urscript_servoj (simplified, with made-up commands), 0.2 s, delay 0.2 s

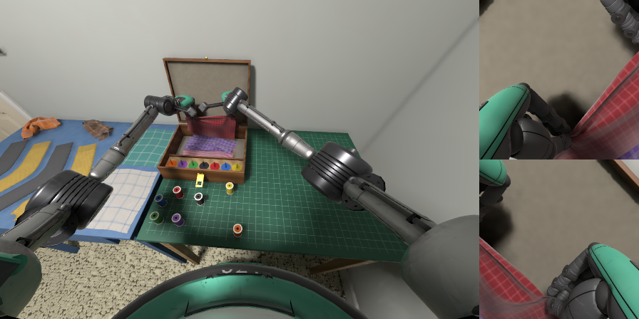R joints 62 -2 -56 51 7 -48 42, 704 48 186, 35 0 -94, 92 20 34, 0, tips 15 34 124, 21 48 125, 4 46 125, -13 47 121, -28 49 109. L joints 49 25 -34 62 38 -40 -2, 716 212 162, 34 -3 -94, -90 28 -33, 2, tips 14 -38 125, 21 -51 126, 4 -58 124, -12 -49 122, -27 -51 109. Torso joints 342. Base. Head 0 48. Camera 96 0 594, 64 0 -77, 0 -100 0
right: servoj([1.0802, -0.0282, -0.9696, 0.8856, 0.1233, -0.8360, 0.7334])
right: rq_move(255)
right: set_thumb([0.015, 0.034, 0.124])
right: set_index([0.021, 0.048, 0.125])
right: set_middle([0.004, 0.046, 0.125])
right: set_ring([-0.013, 0.047, 0.121])
right: set_little([-0.028, 0.049, 0.109])
left: servoj([0.8620, 0.4319, -0.5981, 1.0893, 0.6703, -0.6907, -0.0368])
left: rq_move(250)
left: set_thumb([0.014, -0.038, 0.125])
left: set_index([0.021, -0.051, 0.126])
left: set_middle([0.004, -0.058, 0.124])
left: set_ring([-0.012, -0.049, 0.122])
left: set_little([-0.027, -0.051, 0.109])
set_torso([0.342])
set_base([0.000, 0.000, 0.0000])
set_head([-0.0004, 0.8395])

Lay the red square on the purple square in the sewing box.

right: servoj([1.0577, -0.0211, -0.9819, 0.8979, 0.1038, -0.8277, 0.7573])
right: set_thumb([0.016, 0.041, 0.122])
right: set_index([0.020, 0.044, 0.123])
right: set_middle([0.004, 0.045, 0.124])
left: servoj([0.8497, 0.4288, -0.5996, 1.0802, 0.6664, -0.6706, -0.0392])
left: rq_move(255)
left: set_thumb([0.016, -0.049, 0.122])
left: set_index([0.021, -0.044, 0.123])
left: set_ring([-0.012, -0.049, 0.121])
